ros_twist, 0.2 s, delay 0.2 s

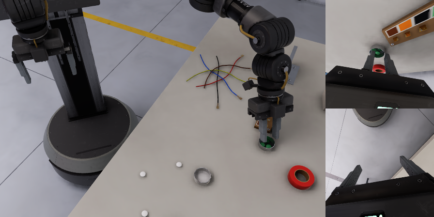R 457 -5 185, 0 0 -100, 0 100 0, 110. L 724 549 32, 42 0 -91, -1 100 0, 28. Camera 1111 126 716, -63 18 -75, 28 96 -1

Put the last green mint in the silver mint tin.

right_twist: {linear: {x: 0.000, y: 0.000, z: 0.000}, angular: {x: 0.00, y: 0.00, z: 0.00}}
right_gripper: {position: 0.110}
left_twist: {linear: {x: -0.059, y: -0.029, z: 0.136}, angular: {x: 0.00, y: 0.00, z: 0.00}}
left_gripper: {position: 0.060}
